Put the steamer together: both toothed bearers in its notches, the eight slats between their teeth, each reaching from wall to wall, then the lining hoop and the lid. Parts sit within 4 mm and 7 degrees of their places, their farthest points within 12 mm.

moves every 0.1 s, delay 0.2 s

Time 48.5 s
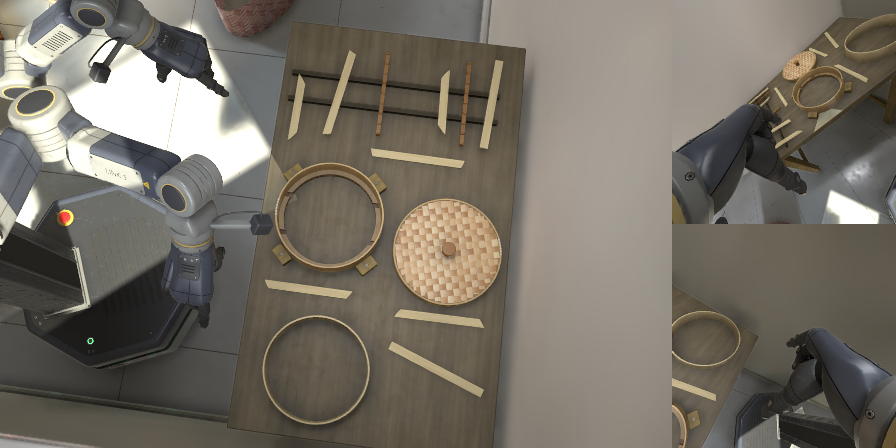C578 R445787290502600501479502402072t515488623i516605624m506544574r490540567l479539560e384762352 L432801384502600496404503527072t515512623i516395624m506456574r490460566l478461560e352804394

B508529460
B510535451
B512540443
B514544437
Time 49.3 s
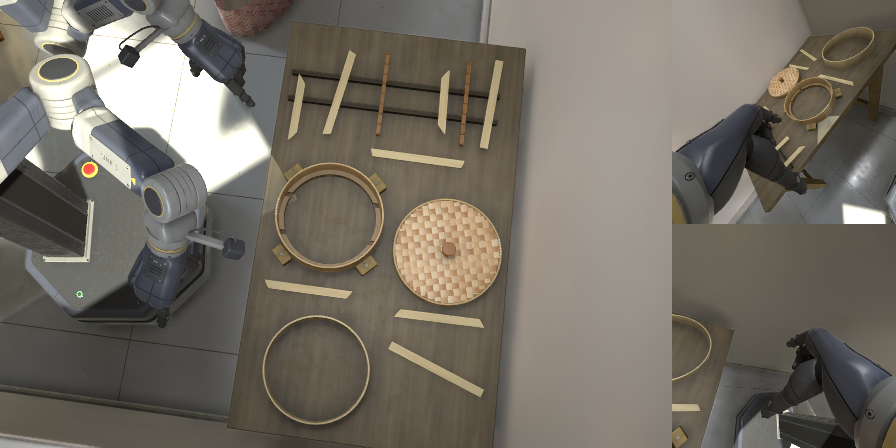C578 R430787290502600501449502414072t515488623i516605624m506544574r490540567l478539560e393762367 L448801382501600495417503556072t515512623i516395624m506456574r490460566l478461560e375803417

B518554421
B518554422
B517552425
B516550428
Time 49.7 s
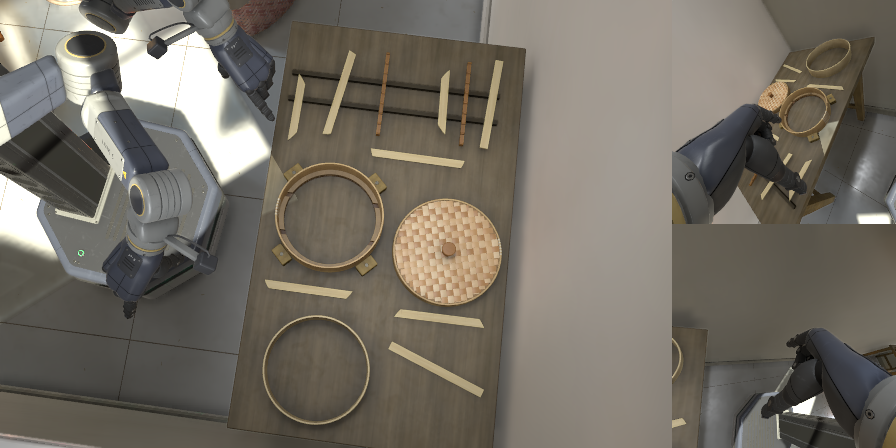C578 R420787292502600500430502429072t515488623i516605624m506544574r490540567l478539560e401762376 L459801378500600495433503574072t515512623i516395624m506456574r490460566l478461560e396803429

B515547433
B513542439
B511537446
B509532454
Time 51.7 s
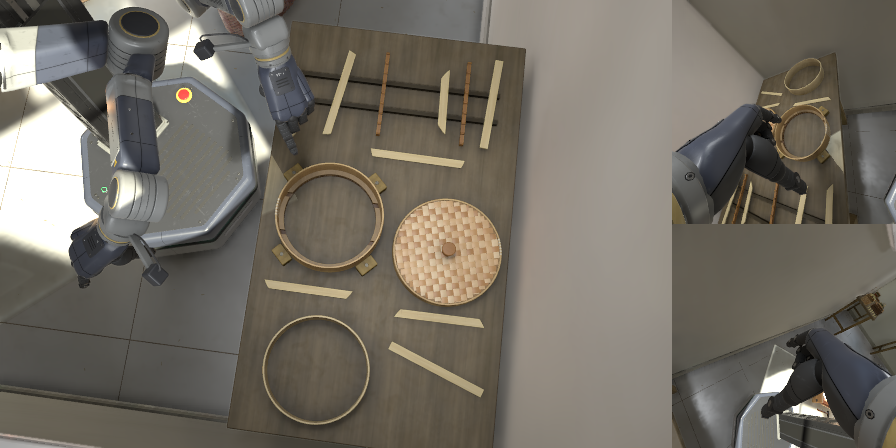C578 R406789299502600499410502456072t515488623i516605624m506544574r490540567l478539560e417764385 L472801367498600496462503592072t515512623i516395624m506456574r490460566l478461560e431805435

R499509501e500510499 L499499501e508507494
R499510501e500511500 Le509508493
R499511501e500512500 Le509508492
R499512500e501513499 Le510509491
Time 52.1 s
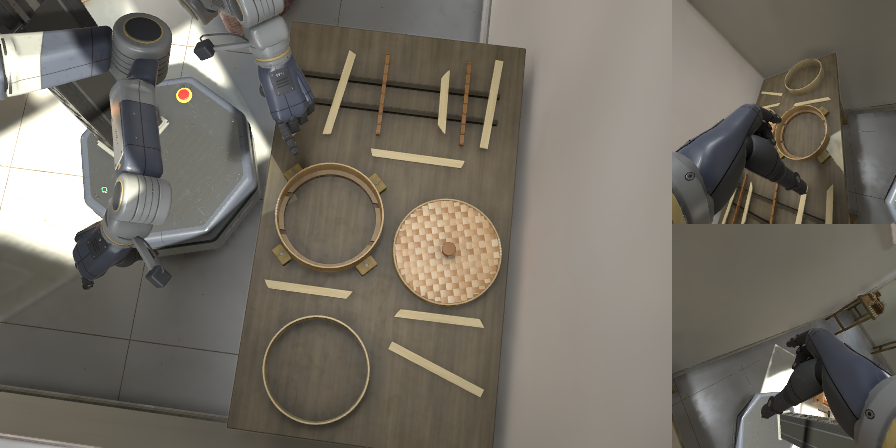C578 R406793299502600499410502456072t515488623i516605624m506544574r490540567l478539560e417768385 L472801367498600496462503592072t515512623i516395624m506456574r490460566l478461560e434808433

R499514500e501514499 L499499500e511509490
R499515500e500514499 Le512509490
R499515501e500515500 Le512509490
R498515501e500516499 Le512509489
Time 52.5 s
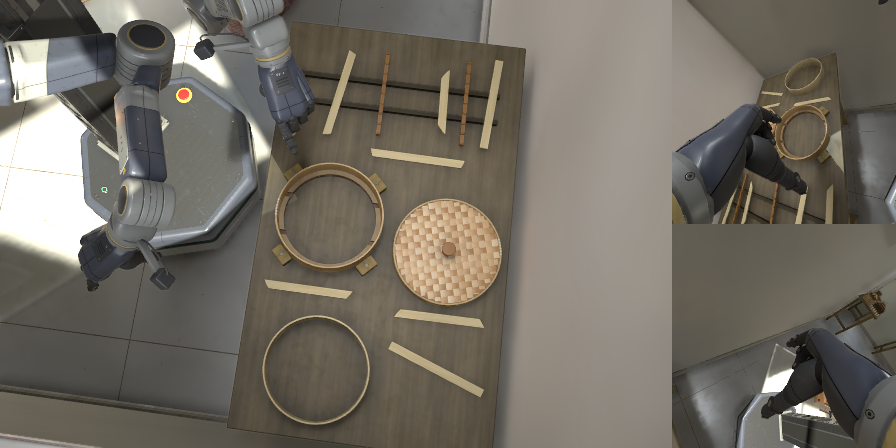C578 R406799299502600499410502456072t515488623i516605624m506544574r490540567l478539560e417774385 L472801367498600496462503592072t515512623i516395624m506456574r490460566l478461560e438812429

R498515501e500516499 Le512509489
R499516500e501516499 Le513508489
R499516500e501516499 Le513508488
R499516500e501517499 Le513507489
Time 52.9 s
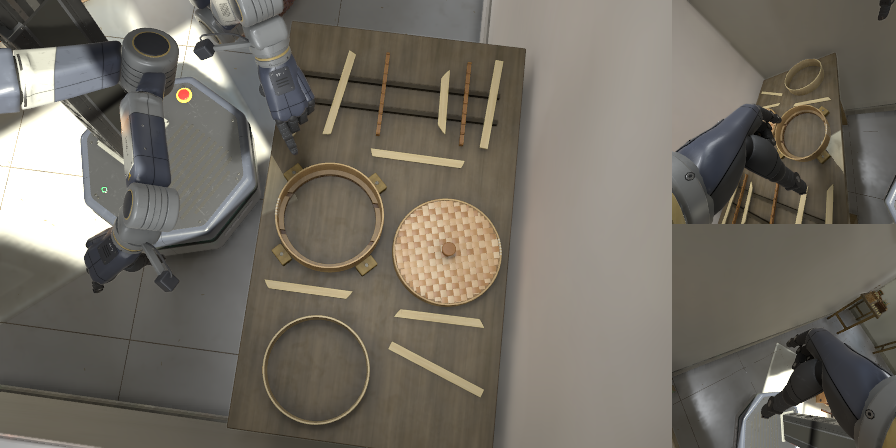C578 R406807300502600499410502456072t515488623i516605624m506544574r490540567l478539560e417782385 L472801367498600495462503592072t515512623i516395624m506456574r490460566l478461560e444816425

R499516500e500517499 Le515506492
R499516501e500516499 L499499500e523504501
R499515501e500515499 Le531502509
R499514501e501515499 Le531500512
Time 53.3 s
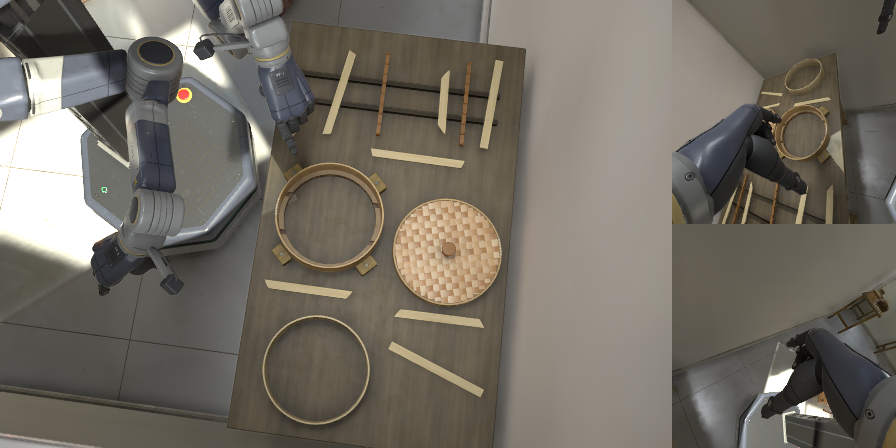C578 R406814299502600499410502456072t515488623i516605624m506544574r490540567l478539560e417789385 L472800367498600496462503592072t515512623i516395624m506456574r490460566l478461560e451819422

R499514500e501514499 Le527499510
R499513500e500513499 Le522499507
R498512500e500513499 L499500500e519499506
R498511500e500512499 Le516499505
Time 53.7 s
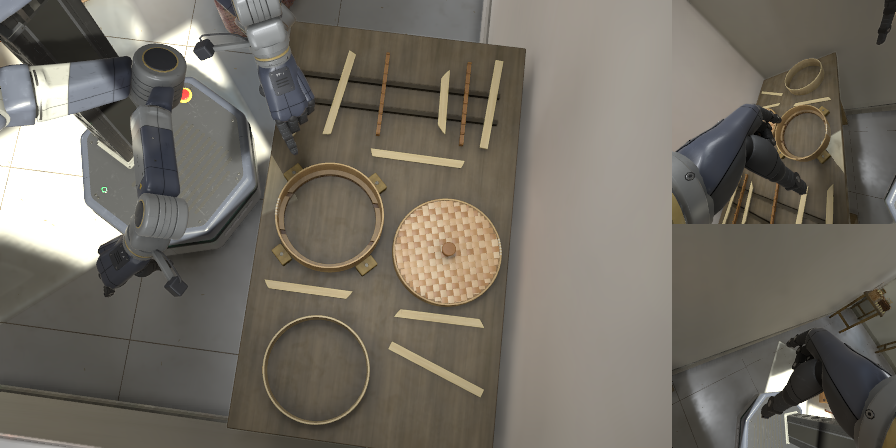C578 R406820299502600499410502456072t515488623i516605624m506544574r490540567l478539560e417795385 L472800367498600496462503592072t515512623i516395624m506456574r490460566l478461560e463819426

R499510500e500510499 Le514499504
R499509501e500509500 Le511499503
R499508501e500507500 Le509499502
R499506500e501506499
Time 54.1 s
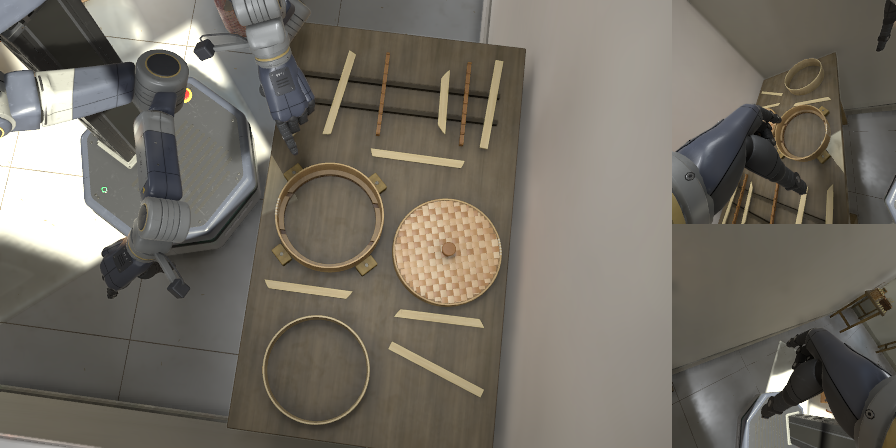C578 R406825300502600499410502456072t515488623i516605624m506544574r490540567l478539560e417800385 L472801367498600496462503592072t515512623i516395624m506456574r490460566l478461560e469818428

R499505500e501505499
R499503500 Le504500502
R499502500 L499500501
hold
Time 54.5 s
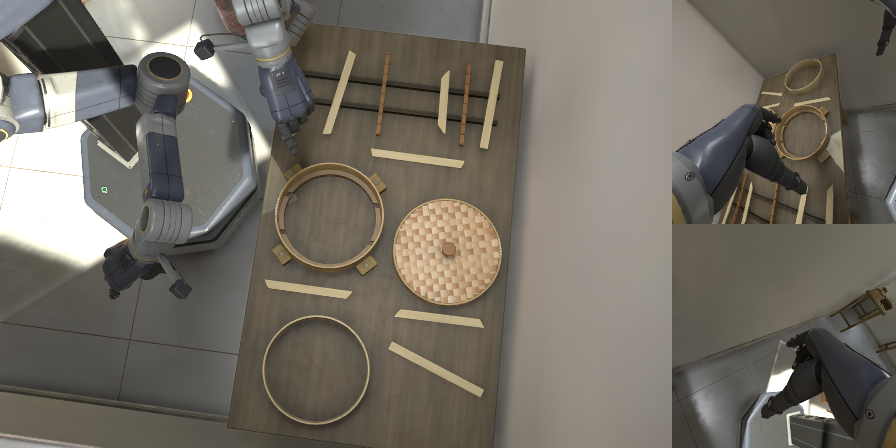C578 R406827299502600499410502456072t515488623i516605624m506544574r490540567l478539560e417802385 L472801367498600496462503592072t515512623i516395624m506456574r490460566l478461560e472818428

hold
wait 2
R501499499500499499500
R505498497500497498500
R510498495500495496500e501501495
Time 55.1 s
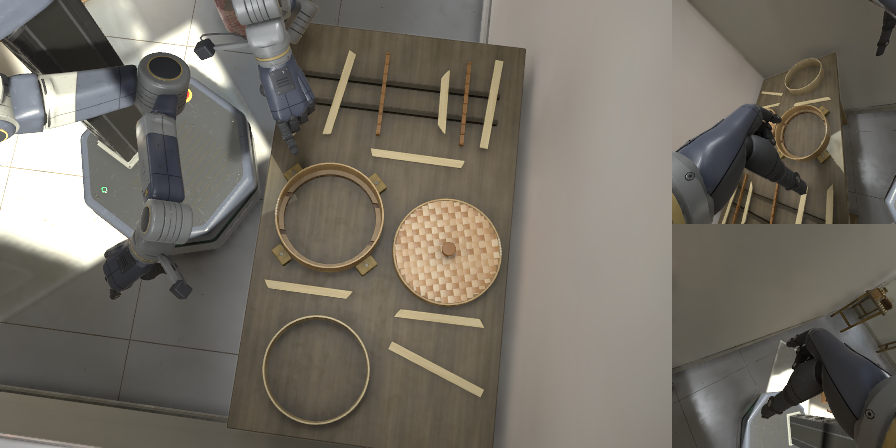C578 R407827299503600499410502456072t515488623i516605624m506544574r490540567l478539560e417802385 L472801367498600496462503592072t515512623i516395624m506456574r490460566l478461560e472818429

R515497492499493495500e501503493
R520495490499491494500e502502491
R525494488499489493500e503500490
R529492487499487492500e503500488
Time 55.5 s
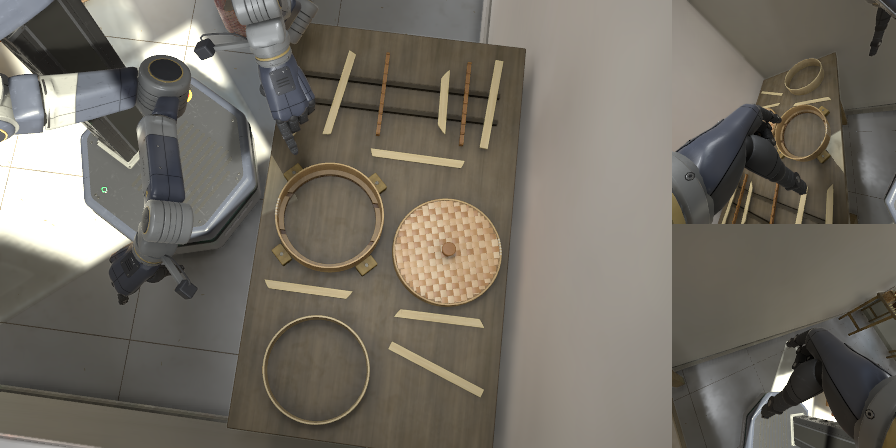C578 R412826297508600499414507449072t515488623i516605624m506544574r490540567l478539560e418803382 L472801367498600496462503592072t515512623i516395624m506456574r490460566l478461560e472818429

R533489486498484491500e503501487
R537486486497482490500e503501485
R541482486496480490500e503501483
R544479486495477490500e502501482
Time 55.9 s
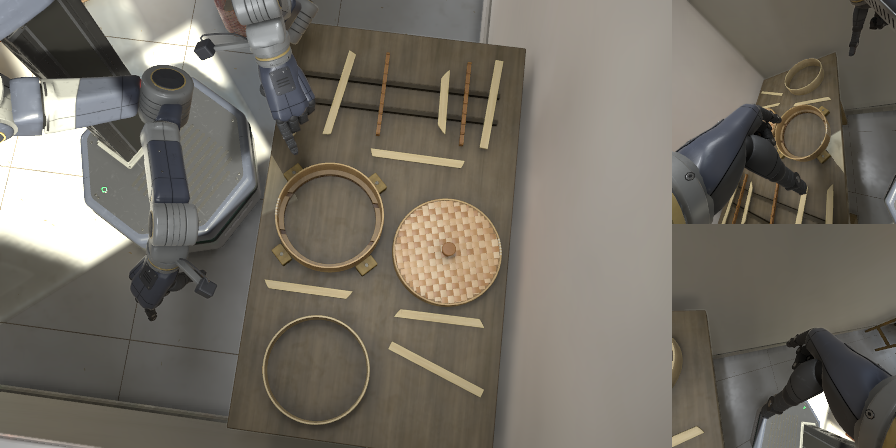C578 R427822291520598501429515431072t515488623i516605624m506544574r490540567l478539560e419803377 L472801367498600496462503592072t515512623i516395624m506456574r490460566l478461560e472818429

R546477488495475490500e502501480
R547475491494474491500e502501479
R549473494492472492500e501502478
R549471497491470492500e500502477
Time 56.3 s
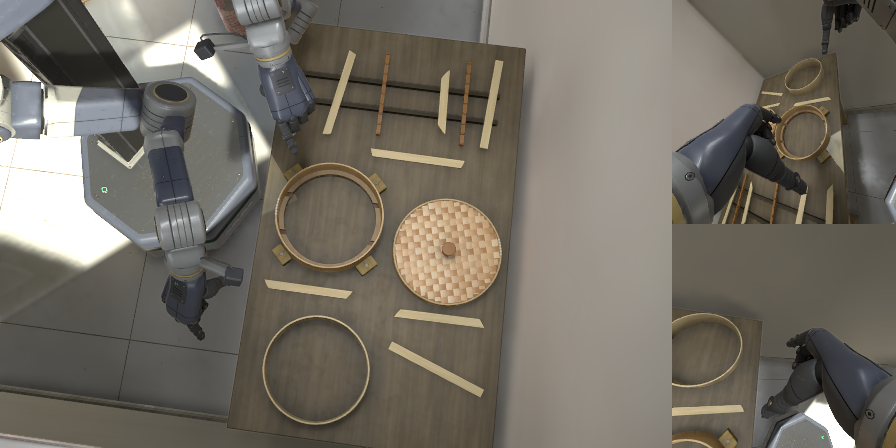C578 R448813285533594504460518410072t515488623i516605624m506544574r490540567l478539560e420803368 L472801367498600496462503592072t515512623i516395624m506456574r490460566l478461560e472818429

R548471501490469493500e499501475
R547472505489469495500e498501474
R545475509489468496500e497501473
R542479512489467497500e496501472
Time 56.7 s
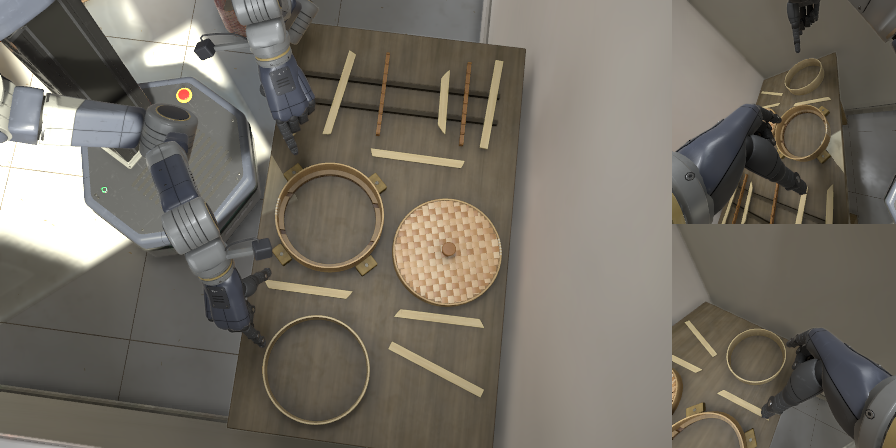C578 R470801285539592508505506400072t515488623i516605624m506544574r490540567l478539560e420804358 L472801367498600496462503592072t515512623i516395624m506456574r490460566l478461560e472818429

R538483515489467498500e494502472
R534487518489468498500e493501471
R530493519489468499500e491501471
R526499520490469500500e490501471
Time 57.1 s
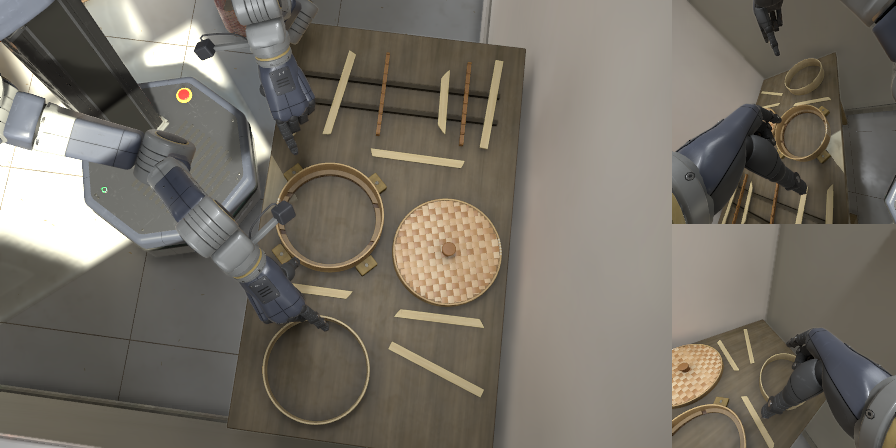C578 R490792292536593512557488419072t515488623i516605624m506544574r490540567l478539560e418804345 L472801367498600496462503592072t515512623i516395624m506456574r490460566l478461560e472818429

R521505520491470501500e489500471
R516510518493471501500e488500472
R511515516495472501500e486500472
R506518513496474500500e486499473
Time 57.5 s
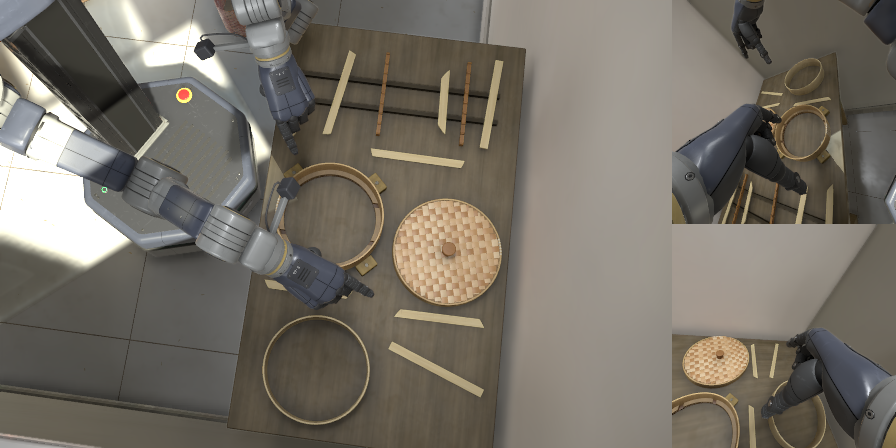C578 R500794300528595513587481454072t515488623i516605624m506544574r490540567l478539560e414804333 L472801367498600496462503592072t515512623i516395624m506456574r490460566l478461560e472818429

R502521510498476500500e484499474
R498523507500478500500e483498475
R495524503501481500500e483498477
R492524499502483499500e482498478
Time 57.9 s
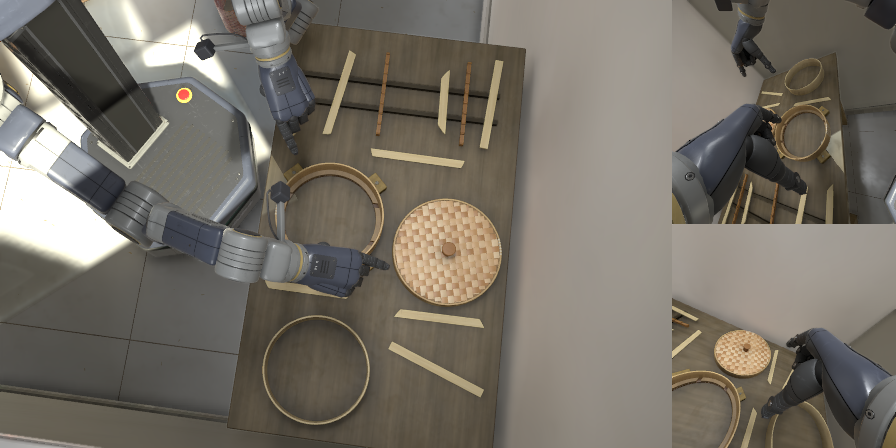C578 R502802305521596517597481486072t515488623i516605624m506544574r490540567l478539560e407803322 L472801367498600496462503592072t515512623i516395624m506456574r490460566l478461560e472818429

R490524496503486498500e482498479
R488523492504489498500e482497480
R487522490505491498500e483497482
R486519488505493497500e483497484
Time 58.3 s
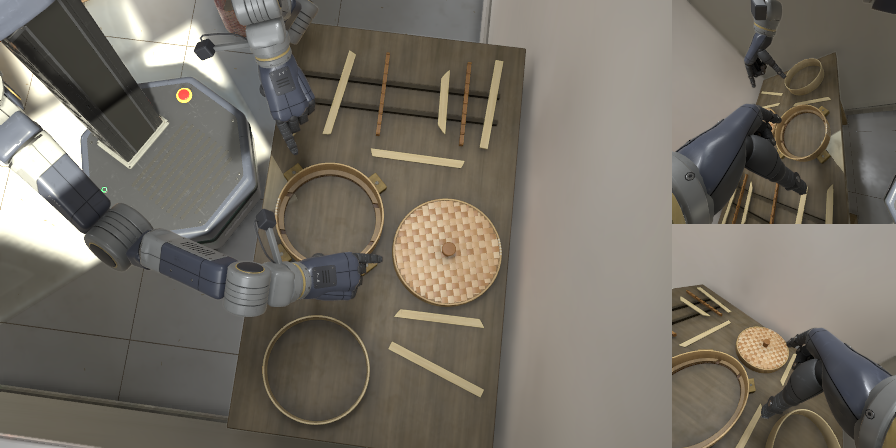C578 R498813304517595525598480509072t515488623i516605624m506544574r490540567l478539560e399803312 L472801367498600496462503592072t515512623i516395624m506456574r490460566l478461560e472818429

R486517486505495496500e484497486
R485516484505496496500e485496487
R485515483505498496500e486496488
R486513482504500496500e486497490
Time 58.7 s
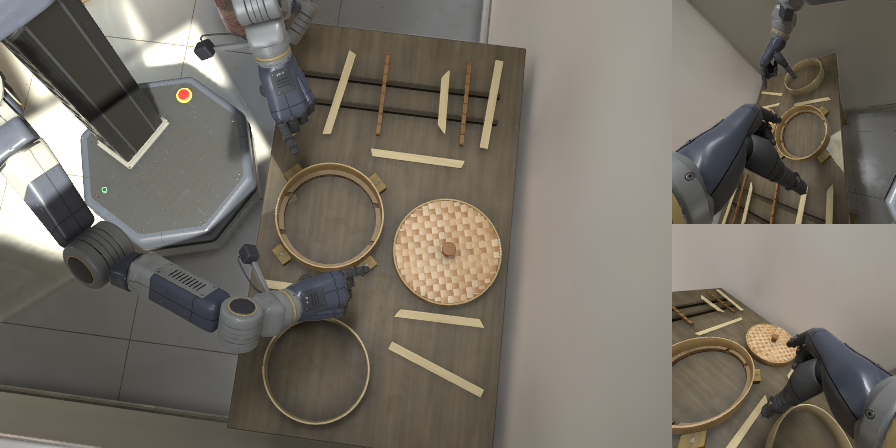C578 R492823297519592535595474517072t515488623i516605624m506544574r490540567l478539560e391802306 L472801367498600496462503592072t515512623i516395624m506456574r490460566l478461560e472818429

R486511482503501497500e488497491
R487510483503501497500e489496493
R488508484503502497500e491497494
R489507485502502497500e492498496
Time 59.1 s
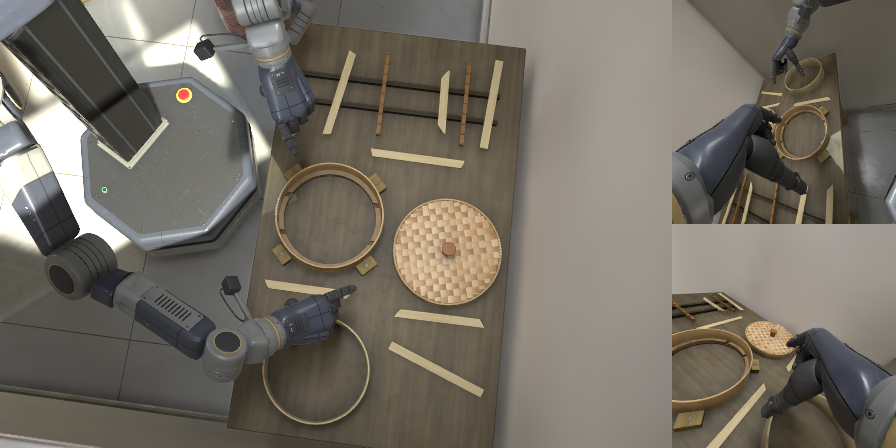C578 R487828290523589539594469515072t515488623i516605624m506544574r490540567l478539560e385801301 L472801367498600496462503592072t515512623i516395624m506456574r490460566l478461560e472818429

R490505487501502497500e493498496
R492504490501502498500e495498497
R494503492501502498500e497498498
R495502495e499498499
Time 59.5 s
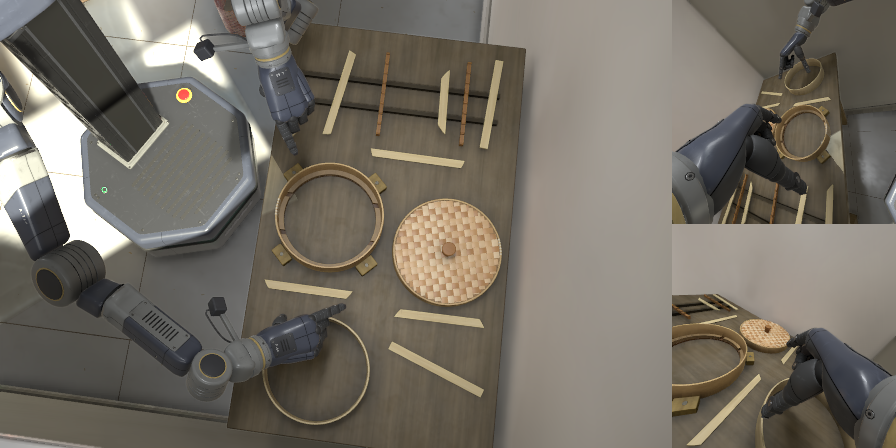C578 R483831283529587541593464511072t515488623i516605624m506544574r490540567l478539560e381801299 L472801367498600496462503592072t515512623i516395624m506456574r490460566l478461560e472818429

R497501498e500498500
R498500500
hold
hold
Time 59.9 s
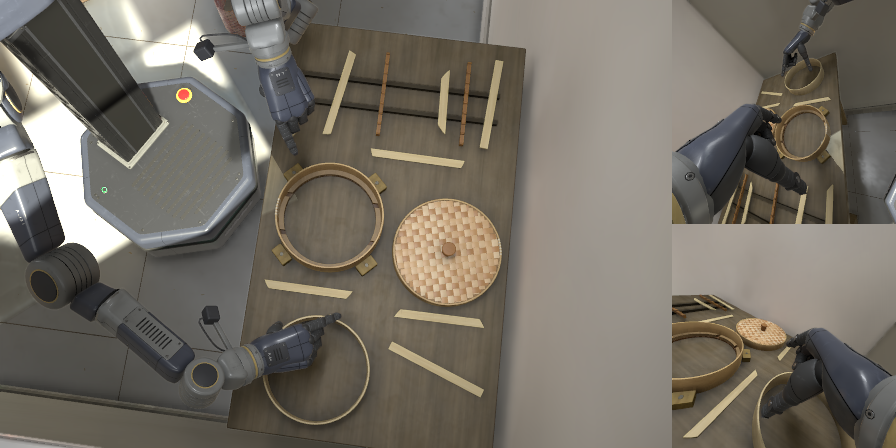C578 R482832281530586541592463510072t515488623i516605624m506544574r490540567l478539560e380800299 L472801367498600496462503592072t515512623i516395624m506456574r490460566l478461560e472818429

hold
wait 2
R499498503
hold
hold
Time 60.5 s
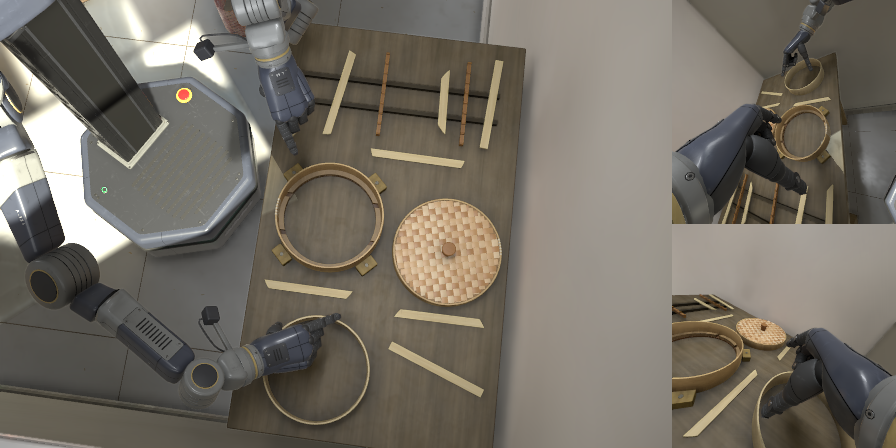C578 R482831281530586541592463510072t515488623i516605624m506544574r490540567l478539560e379800299 L472801367498600496462503592072t515512623i516395624m506456574r490460566l478461560e472818429

R499499501
hold
Lt500496501i500504501
L502502502500499499500t500488501i499511501e502500505
L507504503500497499500t500489501i500512501e503500510
L513507506501495498500t500488499i500514495e504499517
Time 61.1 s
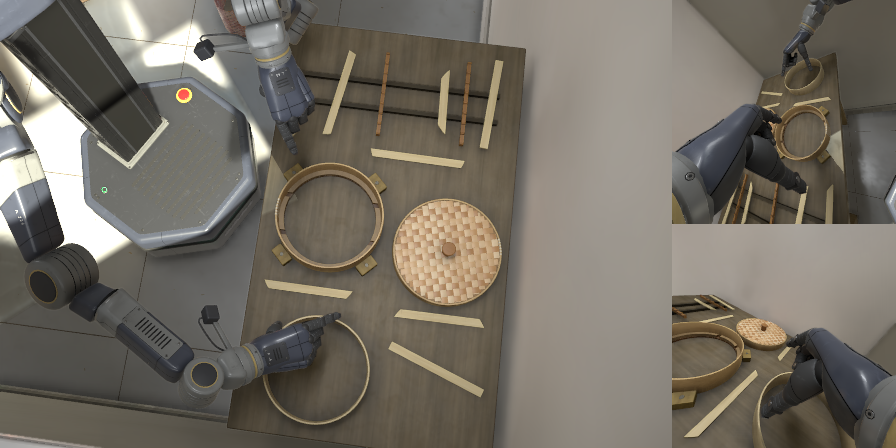C578 R482831281530586541592463510072t515488623i516605624m506544574r490540567l478539560e379801299 L472801367499600496462503592065t515508624i515400625m506456574r490460566l478461560e472818429

L519511508502494497500t500490494i500513488e505499523
L525515510502492496500t500488487i501513483e506499528
L531518511503489495500t501488484i501510487e506499531
L534519512503488495500t501490488i501510494e501502526
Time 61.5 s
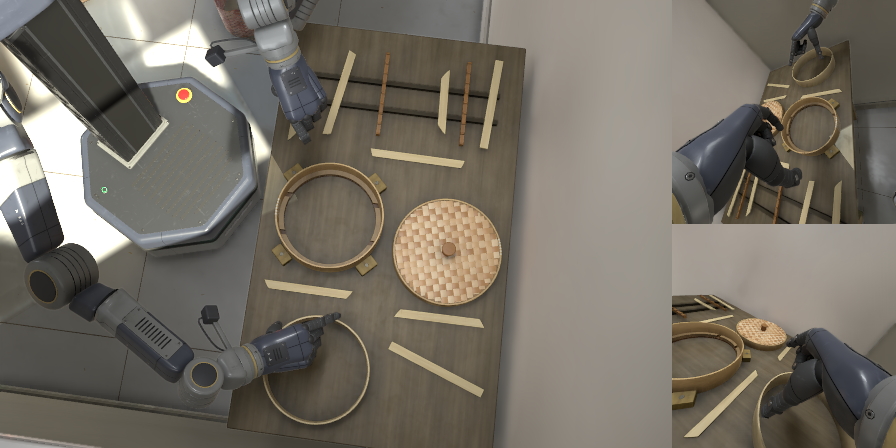C578 R482831281530586541592463510072t515488623i516605624m506544574r490540567l478539560e379800299 L481806370503600499453503588039t515492619i516419614m506456574r490460566l478461560e474818439

L535520513503488495500t501487493i501510498e495506519
L535521513504488495500i501512500
L534521512504488494500t501489499i501507500
L534521512504488494500i501505500
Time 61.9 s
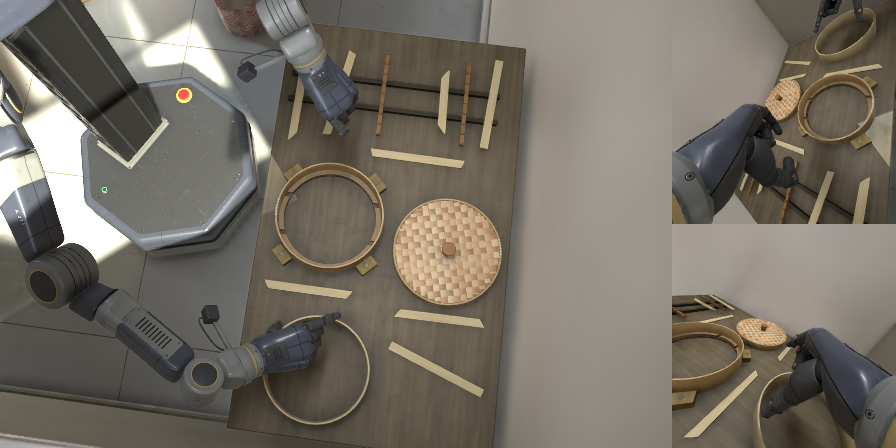C578 R482831281530586541592463510072t515488623i516605624m506544574r490540567l478539560e379800299 L497815376510599505438502578018t517477607i517432608m506456574r490460566l478461560e473819448

L535520512505488495500t501495500i501504500
L536520512505488496500t500498500i500501500
L536521512505488496500t500500498i501507497m500500499r500499499l501500499
L535521512505488495500t500501500i500501500m501500500r500499500l501500500
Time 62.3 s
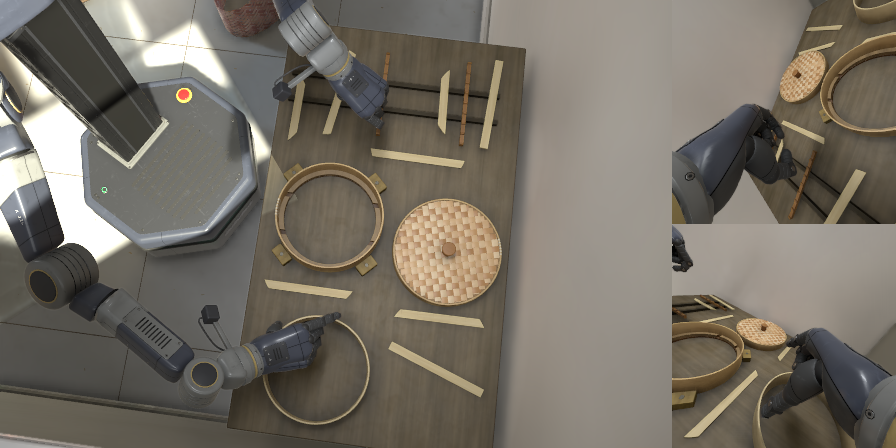C578 R482831281530586541592463510072t515488623i516605624m506544574r490540567l478539560e379800299 L513825381515598515425501566008t518470607i518437608m506456574r490460566l478461560e471821451

L535520512505489495500t500498499i500504499m500500499l500500499
L535520511505489496500t501490496i501508496m500500497r500500498l500500498
L536520511505488497500t500499500i500501500m500500501r500501500l500501500
L536520511506488497500t500501502i499496502r500500501l500500501
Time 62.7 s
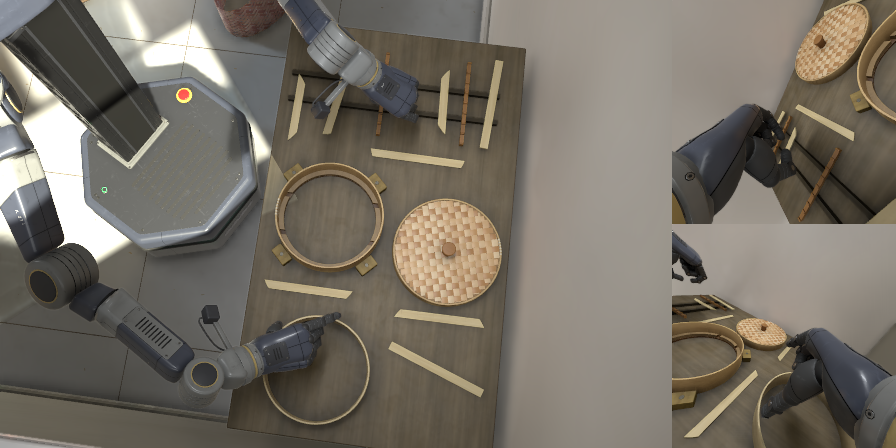C578 R482831281530586541592463510072t515488623i516605624m506544574r490540567l478539560e379800299 L529834387516595526414501551003t518468605i519442606m506456573r490459566l479461559e471821451

L535521512506488497500m500500502
L535521512506488497500t500501501
L536520512505488497500i500499500
L535519511505489497500
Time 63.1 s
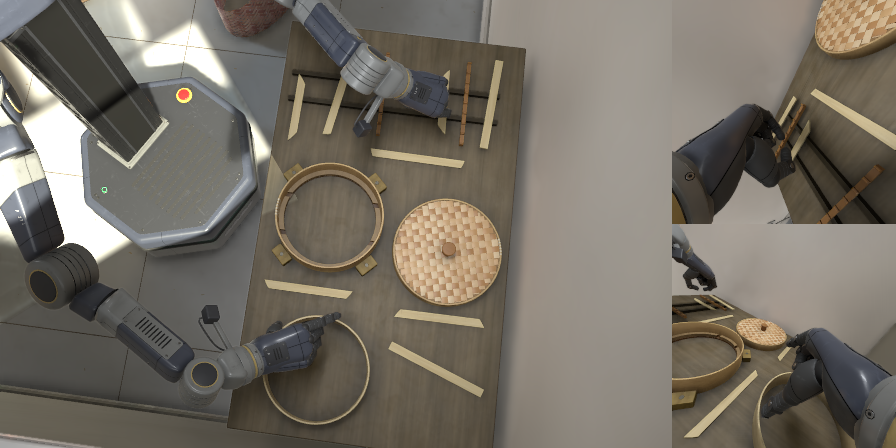C578 R482831281530586541592463510072t515488623i516605624m506544574r490540567l478539560e379800299 L545844392514592538406500535006t518468607i518438608m506457574r490460566l478461560e474818447

L533518510505490498500
L528516508505491499500
L522512506504493499500
L515507504502495499500
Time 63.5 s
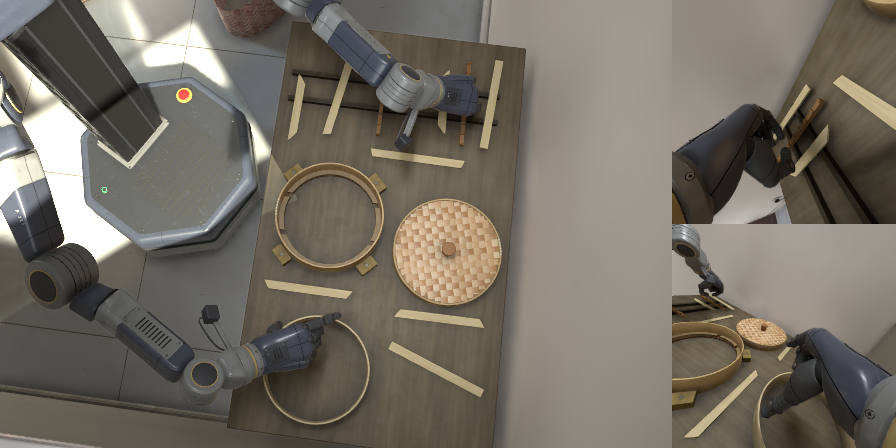C578 R482831281530586541592463510072t515488623i516605624m506544574r490540567l478539560e379800299 L560852397508588547402499519005t518468606i518438608m506457574r490459566l478461560e478812439

L509504503501497499500
hold
L500500501
hold
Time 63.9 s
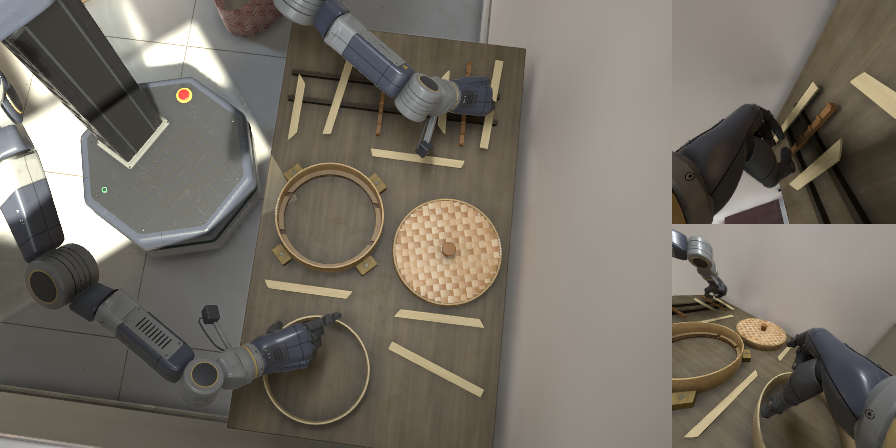C578 R482831281530586541592463510072t515488623i516605624m506544574r490540567l478539560e379800299 L564855399507586550401500514005t518468606i518438608m506457574r490459566l478461560e480809434

hold
hold
hold
L498498501
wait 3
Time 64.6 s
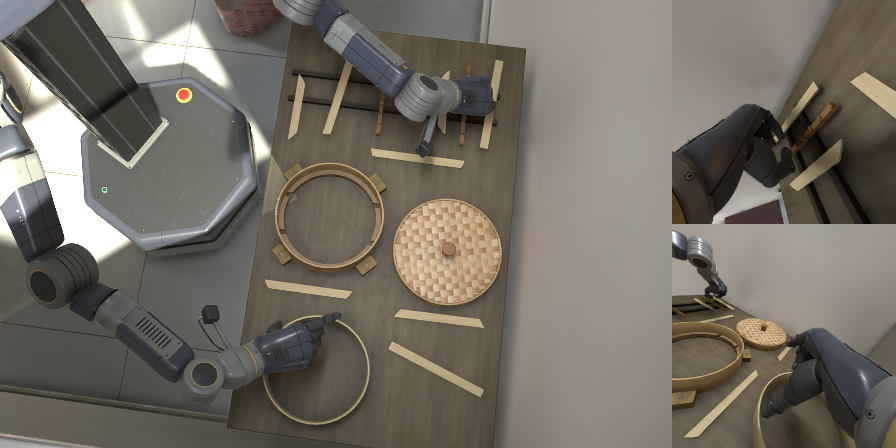C578 R482831281530586541592463510072t515488623i516605624m506544574r490540567l478539560e379800299 L564855399507587550401500514005t518468606i518438608m506457574r490459566l478461560e480809435

L499502502500499500500
L500505503
L500509503
L500512504
L500512503
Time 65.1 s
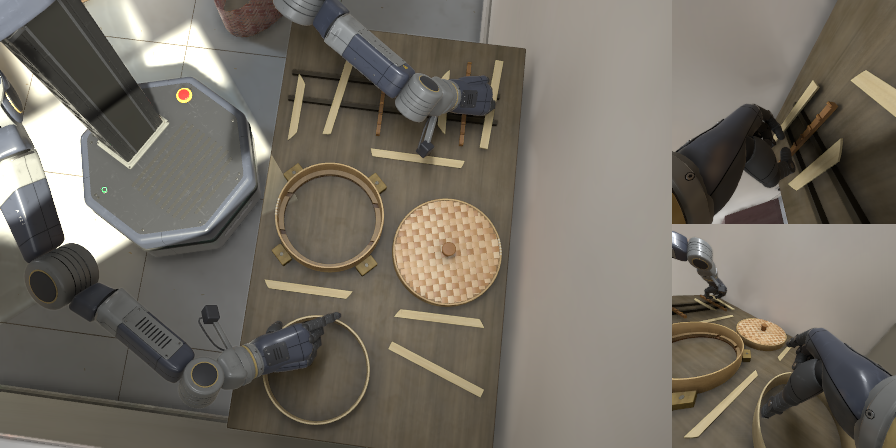C578 R482831281530586541592463510072t515488623i516605624m506544574r490540567l478539560e379800299 L565856400506586550401500513005t518468606i518438608m506457574r490459566l478461560e479809434

L499510501
L499507500
L499504500
hold
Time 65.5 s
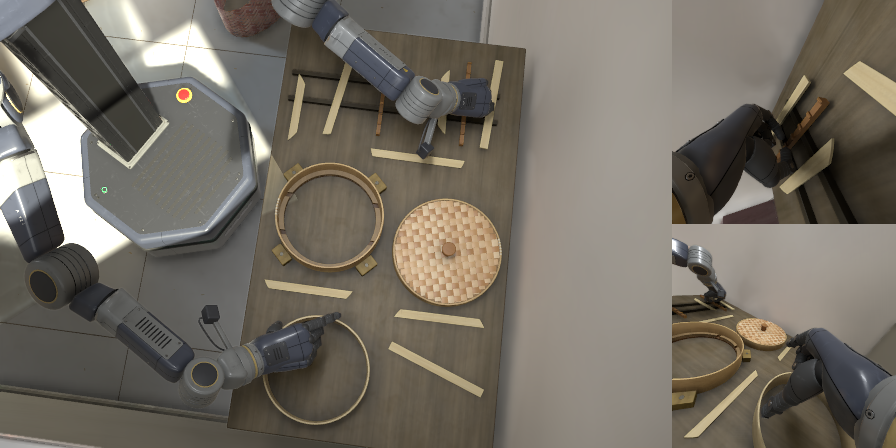C578 R482831281530586541592463510072t515488623i516605624m506544574r490540567l478539560e379800299 L565862400506586550401499513005t518468606i518438608m506457574r490459566l478461560e479810433

hold
Lt500496500i501504500
Lt500495500i501505500
Li500505500
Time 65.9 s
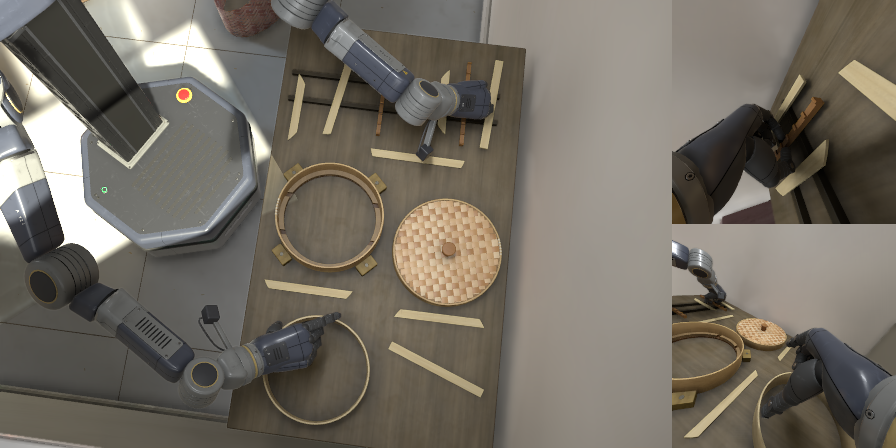C578 R482831281530586541592463510072t515488623i516605624m506544574r490540567l478539560e379800299 L565862400506586550401500513005t518468606i518438608m506457574r490459566l478461560e479810433

Li500505500
Lt500503500i500501500
Lt500501498i501502498r500500499l501500499
Lt500497497i501503497m500500497r500500497l501500497
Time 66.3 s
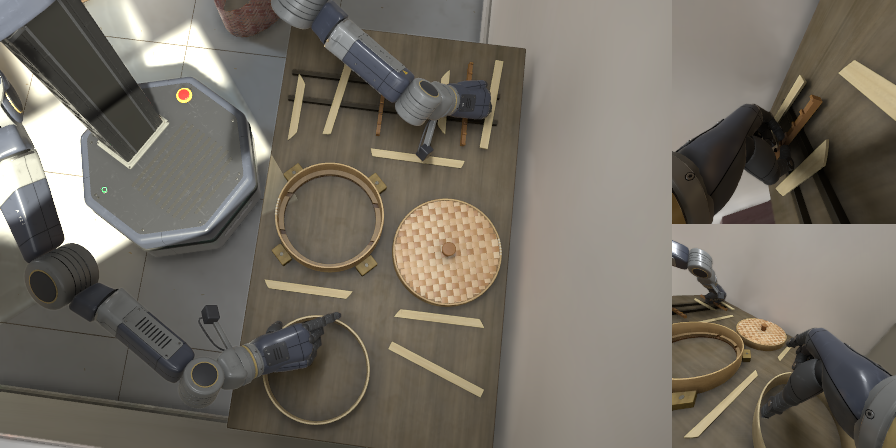C578 R482831281530586541592463510072t515488623i516605624m506544574r490540567l478539560e379800299 L565862400506586550401500513000t518464607i518443608m506457574r490459566l478461560e479810433

Lt500494497i501506497
Lm500500497r500500497
Lm500500497r500500497l501500497
Lt501495498i501505498m500500497
